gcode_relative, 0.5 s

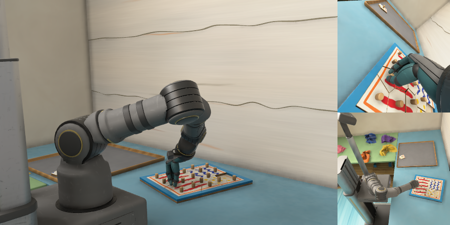R 437 78 790, -3 0 -100, 27 96 -1, 5, tips 13 30 104, 17 48 105, 3 47 105. Base. Camera -425 -822 1228, 68 72 -16, 72 -69 -3

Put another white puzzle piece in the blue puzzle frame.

G91 G1 X0.3 Y0.2 Z-0.2 A0.0 B0.0 C0.0 S26.4
M100 (thumb) -1.7 -20.0 0.7
M100 (index) -0.5 10.2 -0.4
M100 (middle) -0.2 13.8 1.4
